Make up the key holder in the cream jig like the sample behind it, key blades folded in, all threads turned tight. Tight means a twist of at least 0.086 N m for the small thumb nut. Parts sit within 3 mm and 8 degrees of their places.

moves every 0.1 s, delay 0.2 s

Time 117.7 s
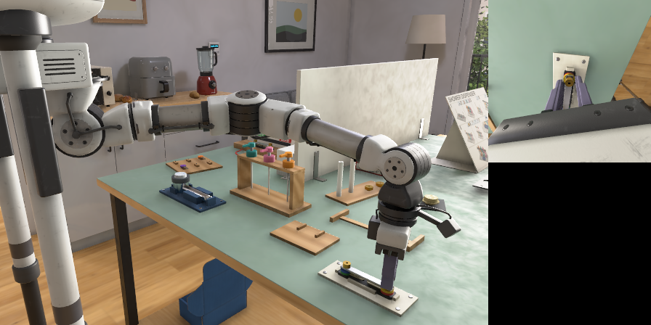C518 R566612406500600500463500407023e501543468

R500500500500439500500
R500500500501439499500
R500500500501439499500
R500500499501439500500
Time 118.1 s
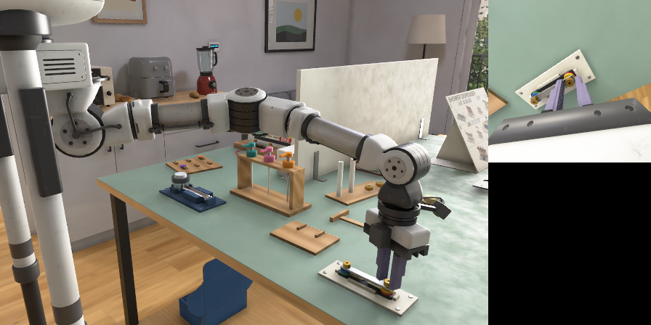C518 R566612406500600500549500413023e501542468

R500500500501439500500
R500500500501439500500
R500500500501439500500
R500500500501443499477
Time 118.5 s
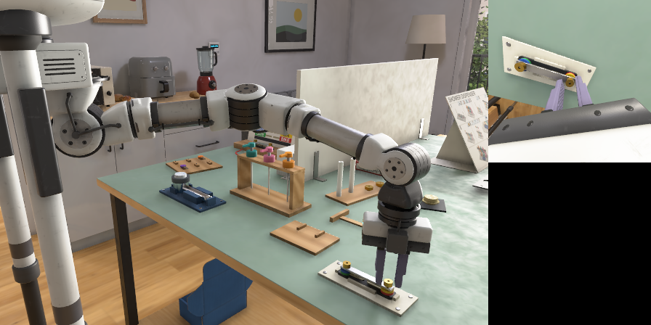C518 R566612406500600500599500483023e501540467

R500500501500463499500
R500499501500486500500
R500500500
hold
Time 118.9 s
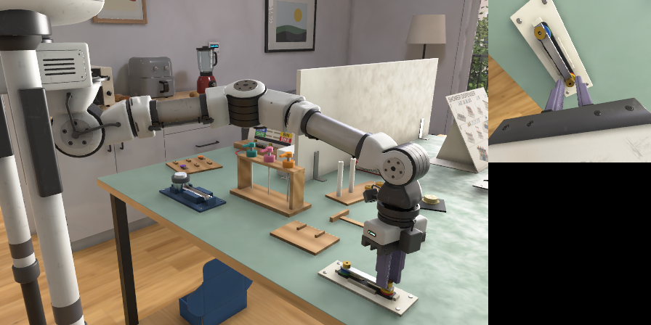C518 R566612407501600500588500547023e500537467

R500501500500500500500
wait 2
R500501500499525500500
R500501500499550500500
R500501500499560500500
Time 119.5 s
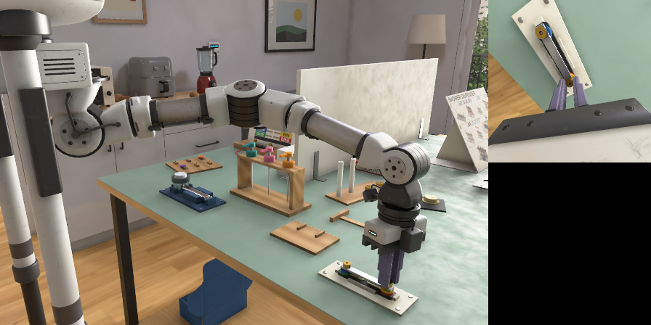C518 R566612406500600500588500548014e501537467

R500501500499561501500
R500501500499561501500
R499501500499561500500
R499501500499562500500
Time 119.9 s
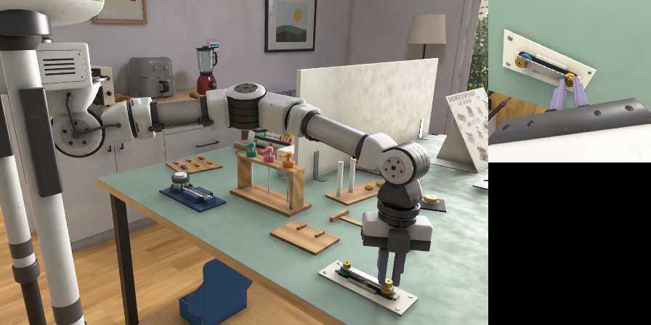C518 R566612407500600500596500471014e501540468

R499501500500562500500
R499501500500561501500
R499501500499561501500
R499501500499561501500
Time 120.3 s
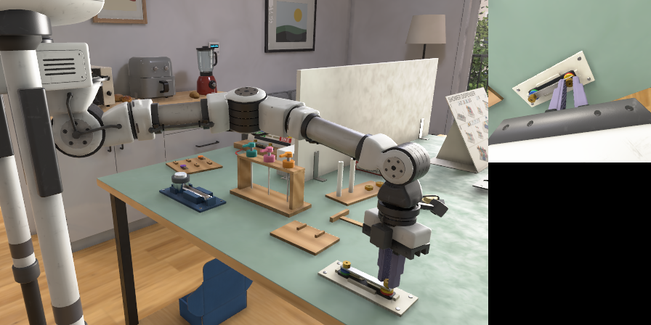C518 R566612406501600500536500407014e501541468

R499500500499561501500
R499500500499562501500
R499500500499562501500
R499500500499561501500
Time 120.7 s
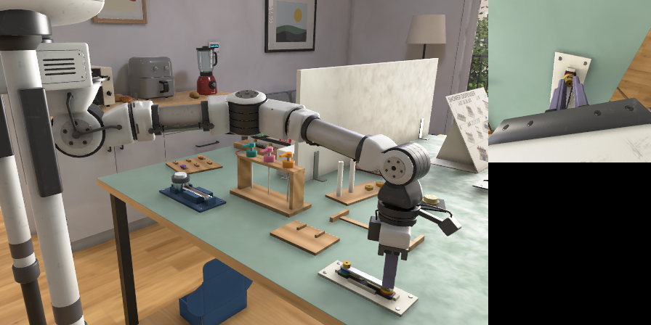C518 R566612406500600500451500413014e501543469

R500500501499561501500
R500500501499561501500
R500500501499561500500
R500500500499561500500
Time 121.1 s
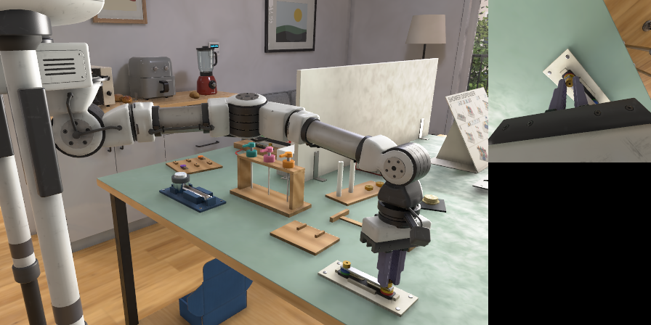C518 R566612406500600500401500485014e501545469

R500500500500561500500
R500500500500562500500
R500500500500562501500
R500500500499561501500
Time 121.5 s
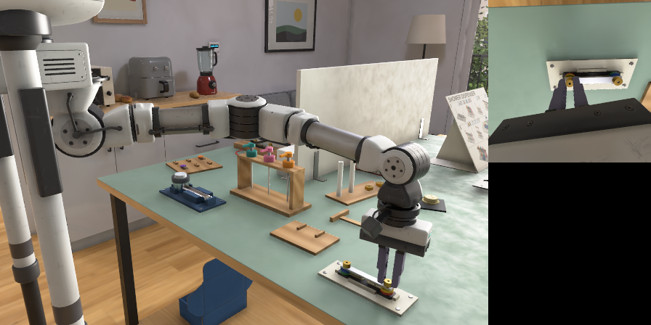C518 R566612406500600500426500567014e501546469

R500500500499561500500
R500501500499561500500
R500500500500557500510
R500500500500537500509
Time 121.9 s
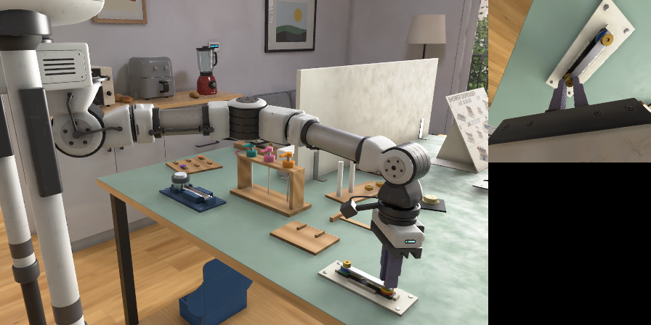C518 R566612406500600500507500600014e501547469

hold
hold
hold
hold
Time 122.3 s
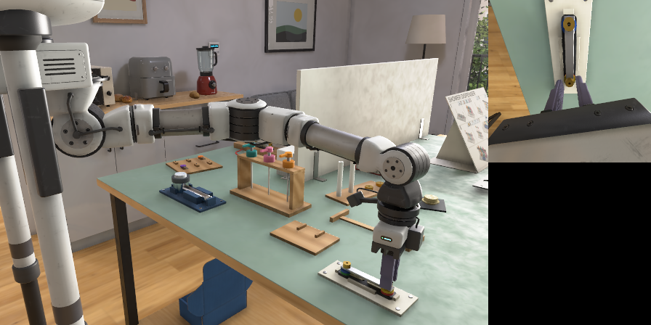C518 R566612406500600500558500581024e501547470

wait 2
R500501500500476500500
R500501500501451500500
R500501500501440500500
R500500500501439500500
